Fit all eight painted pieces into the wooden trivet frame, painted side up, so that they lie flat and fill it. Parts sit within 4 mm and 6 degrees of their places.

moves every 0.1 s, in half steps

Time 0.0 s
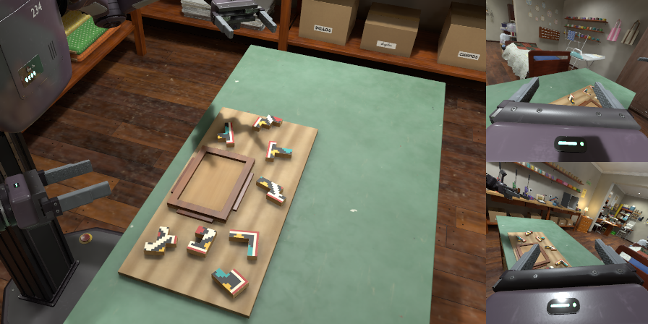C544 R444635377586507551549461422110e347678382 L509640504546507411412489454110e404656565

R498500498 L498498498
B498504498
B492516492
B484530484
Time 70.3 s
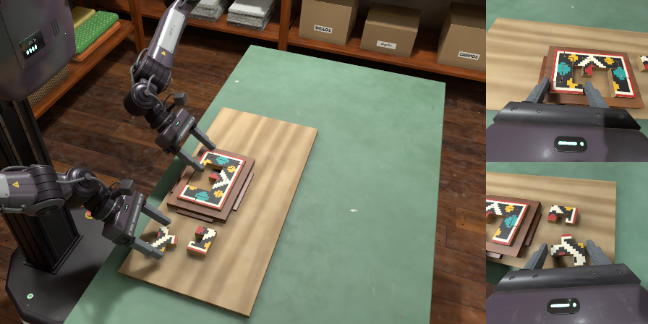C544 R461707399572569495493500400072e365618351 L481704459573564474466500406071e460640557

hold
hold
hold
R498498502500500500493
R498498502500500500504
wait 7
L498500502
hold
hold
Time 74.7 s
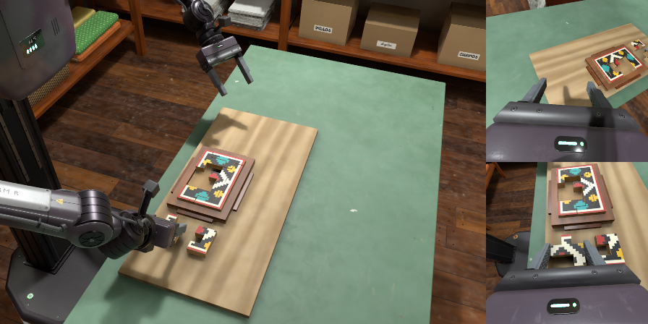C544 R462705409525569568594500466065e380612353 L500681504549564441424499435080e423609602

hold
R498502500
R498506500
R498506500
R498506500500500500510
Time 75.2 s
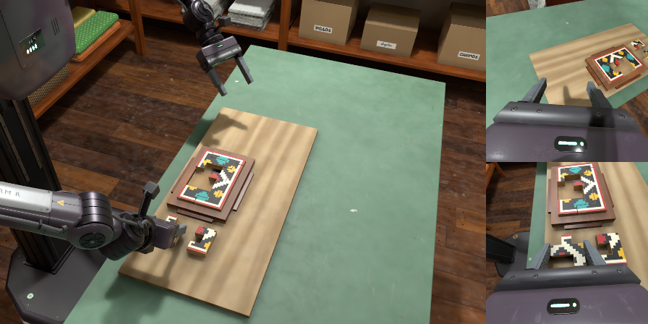C544 R462706409525569568594500466065e380613353 L500681504549564441424500435080e423609602

R498502500500500500506
R498500500
hold
hold
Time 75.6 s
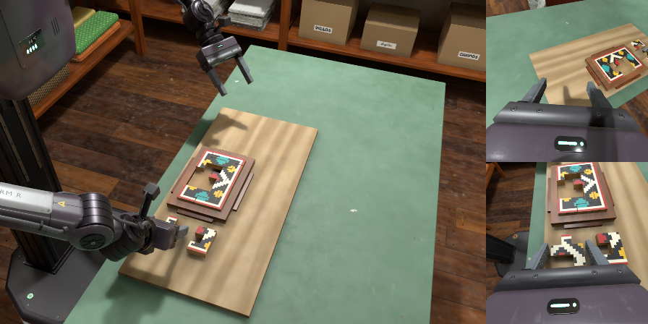C544 R462707409524569568594500466071e380613354 L500681504549564441424500435080e423609602

hold
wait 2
R498470498
R495444497500502500463
R493446497500520500500
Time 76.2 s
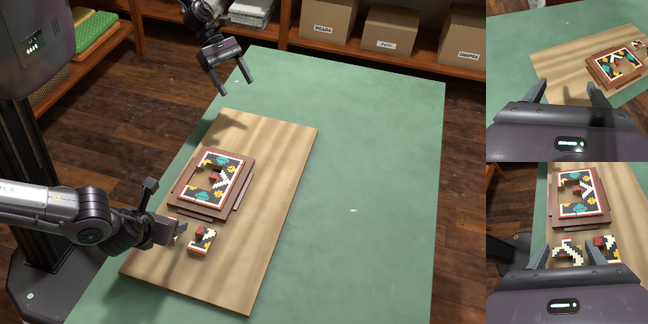C544 R461701408525570567594500465071e378611353 L500681504549564441424499435080e423609602

R494464501500540500500
R492482503500552500500
R494494503500556498500
R494500503500558498500
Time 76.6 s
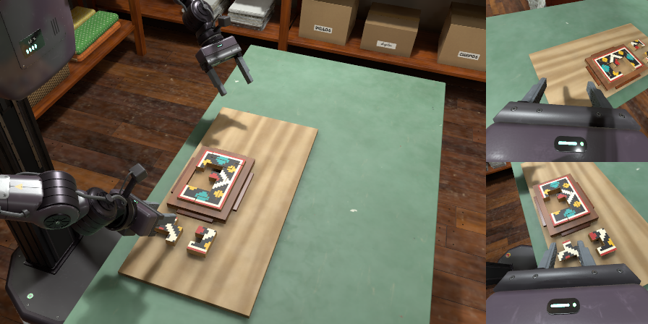C544 R460696409547570554576500434034e363612351 L499681504549564441424500435080e423609602

R494502503500558500500
R490504503502558500500
R490504501500558498500
R488504502500556500500e510508502
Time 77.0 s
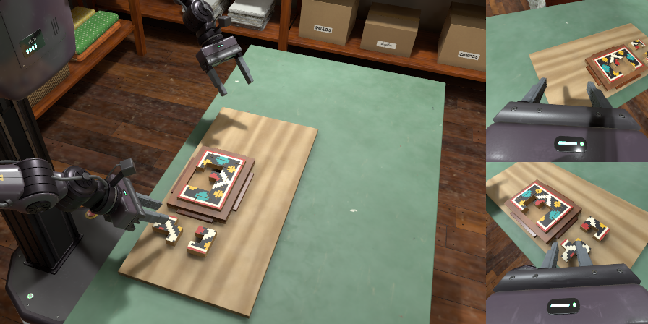C544 R459697409564569532545500411034e357614351 L500681504549564441424499435080e423609602

R488504500500556500500e524506500
R488504500500558500500
R486506500500558500500
R486506500498554500500
